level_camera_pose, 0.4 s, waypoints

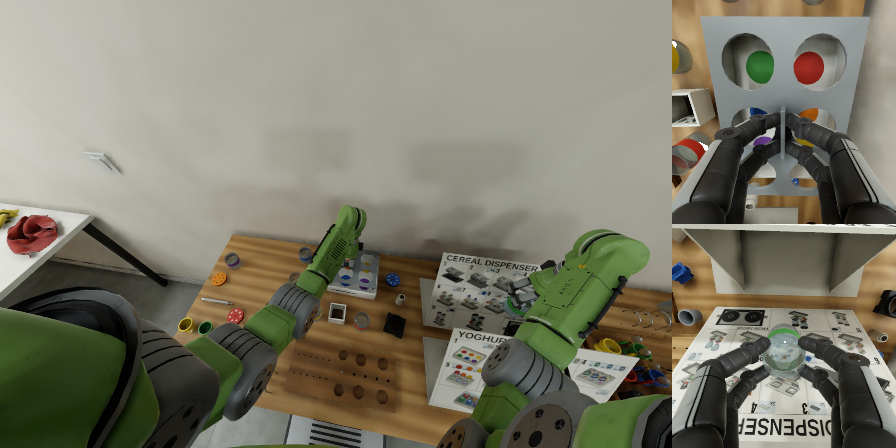R 534 625 238, 0 100 0, -99 0 11, 30, tips 19 -22 146, 18 24 147, -18 24 147, -18 -24 147. L 45 768 446, -1 100 -1, 21 1 98, 0, tips 18 6 146, 18 -9 146, -18 -9 146, -18 7 146. Base. Camera 876, 0 77 64, 100 0 0
R634656309500600500401500511030t500500500i500500500m500500500r500500500 L511692362499600499521501598000t500500500i500500500m500500500r500500500 B500500500

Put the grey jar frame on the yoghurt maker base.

R633656310500600500401500511015t500510497i500482494m500482494r500519494 L511697362501600500520500598000t500487493i500520490m500518491r500482490
